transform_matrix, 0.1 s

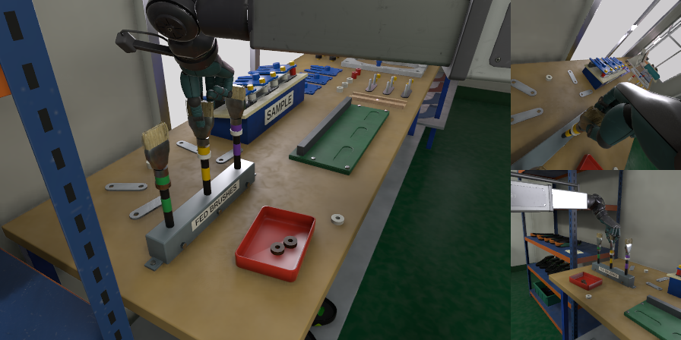R 758 59 216, 1 1 -100, 38 -93 0, 11, tips 14 33 122, 24 60 122, 5 59 122, -8 29 64, -17 31 57. Camera 382 533 480, 42 -74 -53, -87 -49 0
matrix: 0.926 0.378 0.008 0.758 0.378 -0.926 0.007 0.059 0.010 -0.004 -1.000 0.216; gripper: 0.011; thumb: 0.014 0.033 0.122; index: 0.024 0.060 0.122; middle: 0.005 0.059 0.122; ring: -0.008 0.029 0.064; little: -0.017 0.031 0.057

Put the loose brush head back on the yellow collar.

matrix: 0.940 0.341 0.004 0.757 0.341 -0.940 0.003 0.058 0.005 -0.002 -1.000 0.214; gripper: 0.000; thumb: 0.015 0.050 0.116; index: 0.023 0.054 0.120; middle: 0.005 0.050 0.118; ring: -0.009 0.029 0.063; little: -0.016 0.031 0.058
